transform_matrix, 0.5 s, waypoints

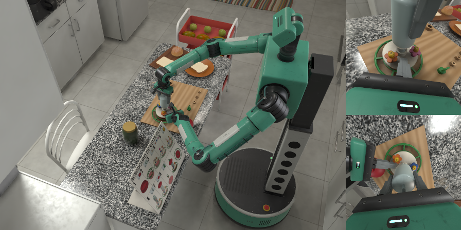R 674 -2 150, 1 -2 -100, 96 -29 1, 54. L 637 22 62, 55 -63 -55, -75 -66 0, 0. Base. Camera 212 1365 1647, 19 -63 -75, -96 -27 -1
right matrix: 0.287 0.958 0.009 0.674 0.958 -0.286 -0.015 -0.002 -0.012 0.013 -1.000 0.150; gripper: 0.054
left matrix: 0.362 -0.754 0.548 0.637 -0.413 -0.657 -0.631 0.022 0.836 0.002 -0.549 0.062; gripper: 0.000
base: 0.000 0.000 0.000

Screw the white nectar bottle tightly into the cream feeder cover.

right matrix: 0.820 0.572 0.008 0.674 0.572 -0.820 -0.006 -0.002 0.003 0.010 -1.000 0.148; gripper: 0.044
left matrix: 0.385 -0.752 0.536 0.635 -0.433 -0.659 -0.615 0.024 0.815 0.005 -0.579 0.046
